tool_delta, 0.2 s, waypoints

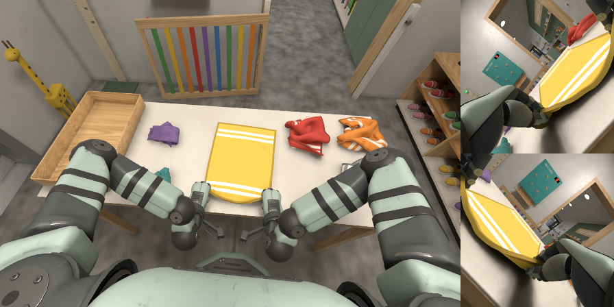R 115 660 239, 2 89 45, 6 -45 89, 0, tips 12 34 105, 18 43 106, 2 43 106, -10 38 102. L -77 658 260, 6 89 46, -12 46 -88, 0, tips 12 -32 106, 17 -45 106, 2 -40 106, -11 -38 102. Base. Head 5 58. Camera 686, 0 85 53, 100 0 0

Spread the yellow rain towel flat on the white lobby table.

R500499499503500500501t504529486i498483492m502492495r499502500 L499501499497499500500t504469485i499516492m502508494r500497500 B500500500
